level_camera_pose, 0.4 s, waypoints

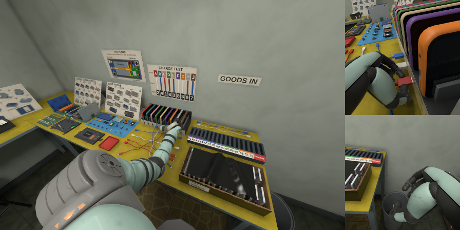R 455 448 -28, -40 82 41, 71 0 70, 14, tips 14 21 91, 14 58 91, 6 37 62. L -82 640 659, 11 81 58, 97 3 -22, 5, tips 10 -26 91, 15 -50 93, 5 -38 52. Base. Head 44 35. Camera 1463, -2 60 80, 100 4 0
R614612243460582541571500570014t500500500i500500500m500500500 L479660415511581558597503478005t500500500i500500500m500500500 B500500500 E500500

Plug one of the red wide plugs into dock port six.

Ri500501500 L480660416511578562598502480000t509473481i506524479
